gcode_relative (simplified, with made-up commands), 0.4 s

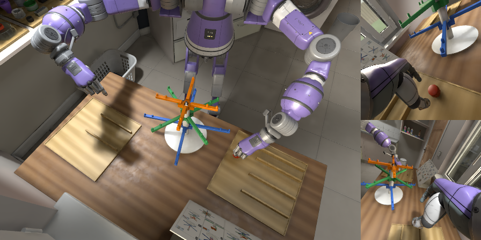R 479 -384 317, -11 24 -97, 68 73 10, 29, tips 15 16 125, 15 77 125, 6 43 74, -10 40 66. L 557 195 76, 1 0 -100, -50 87 -1, 32, tips 15 -14 124, 15 -79 126, 6 -43 75, -10 -40 66. Base. Camera 930 -16 918, -51 -8 -86, -14 99 -1

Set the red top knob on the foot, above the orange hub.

T1 G91 G1 X0.0 Y0.0 Z0.0 A0.0 B0.0 C0.0 S28.7
T2 G91 G1 X-7.4 Y-9.5 Z-35.7 A0.0 B0.0 C0.0 S32.3
